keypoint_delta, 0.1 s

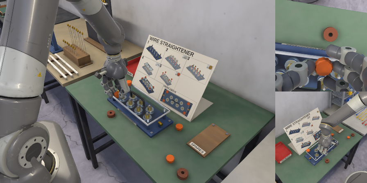R -112 595 790, 0 100 -1, -70 1 71, 26, tips 0 -22 175, 30 16 176, 0 28 179, -30 15 176. Base. Camera 725, -2 60 80, 100 4 0

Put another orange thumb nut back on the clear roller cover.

R487496533496501524501500479t500508498i500501500m500487496r500500500 B500500500
